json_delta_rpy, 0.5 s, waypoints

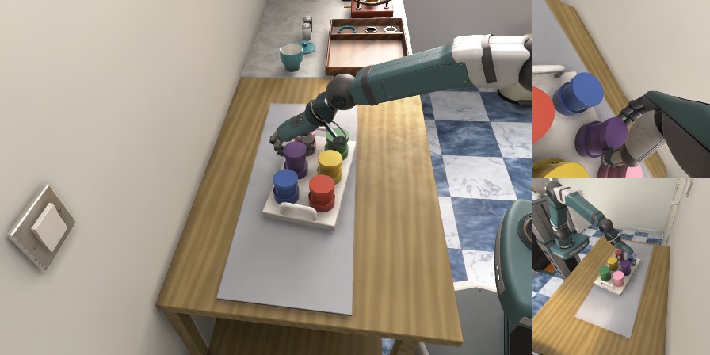R 674 -23 114, 9 -26 -96, 95 31 0, 54, tips 15 10 125, 22 79 125, 3 80 125. Base. Camera 400 683 806, 32 -62 -72, -92 -37 -10

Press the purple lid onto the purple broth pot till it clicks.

{"arm": {"position": {"x": 0.5, "y": 0.0, "z": -13.2}, "rotation": {"roll": -0.1, "pitch": 0.1, "yaw": 0.0}, "grip": 0.41, "thumb": {"thumb_x": 0.5, "thumb_y": 10.9, "thumb_z": -1.5}, "index": {"index_x": -0.5, "index_y": -6.6, "index_z": -0.5}, "middle": {"middle_x": 0.5, "middle_y": -4.6, "middle_z": -1.0}}, "base": {"forward": 0.0, "left": 0.0, "turn_left": 0.1}}
